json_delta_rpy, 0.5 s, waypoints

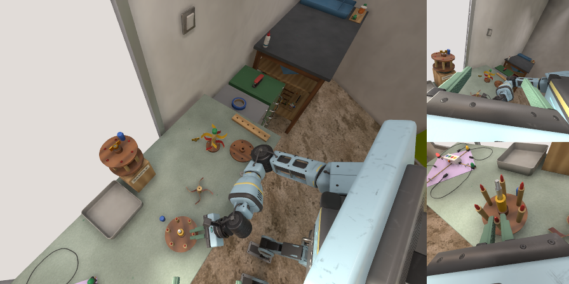R 482 15 907, 70 35 -62, 46 -89 2, 13. L 396 117 1297, 28 -95 -12, -95 -29 10, 110. Base. Camera 424 75 1757, 13 -50 -86, -94 -34 5

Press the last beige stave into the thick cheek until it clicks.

{"right": {"position": {"x": 1.7, "y": 0.3, "z": 7.3}, "rotation": {"roll": -0.8, "pitch": 1.7, "yaw": -0.1}, "grip": 0.00}, "left": {"position": {"x": 2.2, "y": 0.7, "z": -0.3}, "rotation": {"roll": 0.0, "pitch": 0.1, "yaw": 0.0}}, "base": {"forward": 0.1, "left": 0.1, "turn_left": 0.0}}
